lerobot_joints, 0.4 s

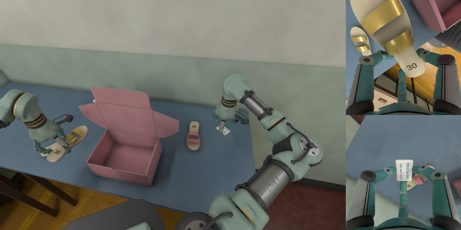R joints 80 78 -65 95 137 -133 -11, 413 -526 135, 0 -1 -100, 24 97 -1, 38, tips 0 -26 146, 25 16 146, -22 12 145. L joints 106 31 -98 88 -112 110 -112, 539 163 164, 0 0 -100, -68 -73 0, 56, tips 0 41 147, 25 -17 145, -29 -22 145. Torso joints 261. Base. Camera 19 -172 721, 67 -20 -71, -33 -94 -4
{"right_j1.pos": 80.0, "right_j2.pos": 78.2, "right_j3.pos": -65.1, "right_j4.pos": 95.0, "right_j5.pos": 137.2, "right_j6.pos": -132.6, "right_j7.pos": -11.2, "right_grip.pos": 26, "right_thumb_x.pos": 0.0, "right_thumb_y.pos": -25.9, "right_thumb_z.pos": 146.1, "right_index_x.pos": 25.2, "right_index_y.pos": 15.5, "right_index_z.pos": 146.2, "right_middle_x.pos": -21.6, "right_middle_y.pos": 12.2, "right_middle_z.pos": 145.0, "left_j1.pos": 105.8, "left_j2.pos": 31.0, "left_j3.pos": -98.1, "left_j4.pos": 88.2, "left_j5.pos": -112.4, "left_j6.pos": 110.4, "left_j7.pos": -112.5, "left_grip.pos": 39, "left_thumb_x.pos": 0.0, "left_thumb_y.pos": 40.6, "left_thumb_z.pos": 146.7, "left_index_x.pos": 25.1, "left_index_y.pos": -17.5, "left_index_z.pos": 144.7, "left_middle_x.pos": -29.0, "left_middle_y.pos": -21.7, "left_middle_z.pos": 145.3, "t1.pos": 261.4, "forward.pos": 0.0, "left.pos": 0.0, "turn_left.pos": 0.0}

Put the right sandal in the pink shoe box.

{"right_j1.pos": 87.2, "right_j2.pos": 78.6, "right_j3.pos": -68.2, "right_j4.pos": 103.6, "right_j5.pos": 147.4, "right_j6.pos": -139.4, "right_j7.pos": 3.1, "right_grip.pos": 16, "right_thumb_x.pos": 0.0, "right_thumb_y.pos": -16.4, "right_thumb_z.pos": 142.2, "right_index_x.pos": 13.5, "right_index_y.pos": 6.7, "right_index_z.pos": 141.7, "right_middle_x.pos": -14.6, "right_middle_y.pos": 9.2, "right_middle_z.pos": 143.0, "left_j1.pos": 106.0, "left_j2.pos": 30.9, "left_j3.pos": -98.1, "left_j4.pos": 88.1, "left_j5.pos": -112.3, "left_j6.pos": 110.6, "left_j7.pos": -112.7, "left_grip.pos": 29, "left_thumb_x.pos": 0.0, "left_thumb_y.pos": 28.5, "left_thumb_z.pos": 144.3, "left_index_x.pos": 21.2, "left_index_y.pos": -11.7, "left_index_z.pos": 143.0, "left_middle_x.pos": -24.0, "left_middle_y.pos": -13.9, "left_middle_z.pos": 143.2, "t1.pos": 261.4, "forward.pos": 0.0, "left.pos": 0.0, "turn_left.pos": 0.0}
